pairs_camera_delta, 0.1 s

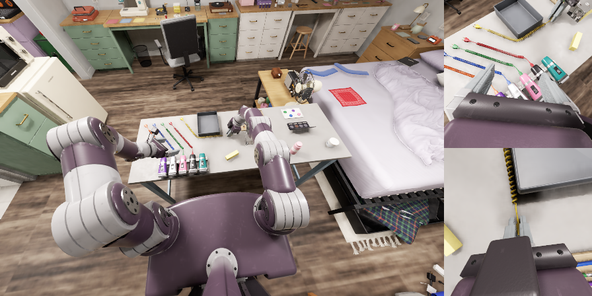R 47 -96 1024, -38 48 79, -14 -87 47, 11. L -275 -10 784, 36 -11 93, 78 59 -23, 94. Camera 1639, 0 -52 -85

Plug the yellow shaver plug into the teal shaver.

R: position x=+0 y=-1 z=-1 rotation rx=+0.2 ry=+0.0 rz=+0.1 grip=-11 | L: position x=+0 y=+0 z=+0
